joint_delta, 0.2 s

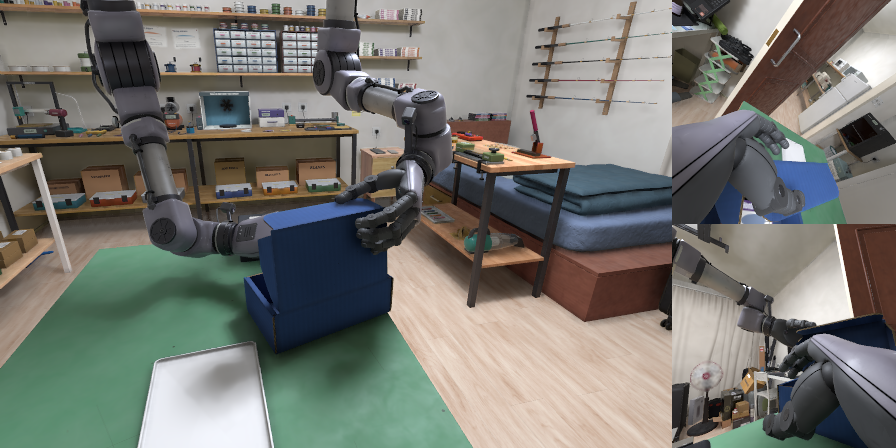R joints -16 -4 54 119 -68 -112, 200 45 74, 19 88 -44, 74 17 65, 60, tips 15 10 124, 24 85 126, 5 84 125, -14 85 122, -36 84 109. L joints -13 0 95 69 -62 6, 357 41 181, -19 -95 -26, -96 12 26, 59, tips 15 -10 124, 24 -84 126, 5 -84 125, -14 -85 121, -36 -84 110. Torso joints 720. Base. Camera 779 -232 358, -81 46 -36, 50 87 0

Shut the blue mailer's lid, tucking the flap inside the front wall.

R529503438514484469501t500499500i500501500m500500500r500500500l500501501 L500501499502501496497t497497500i500500500m500501500r500500500l500499500 B500500500
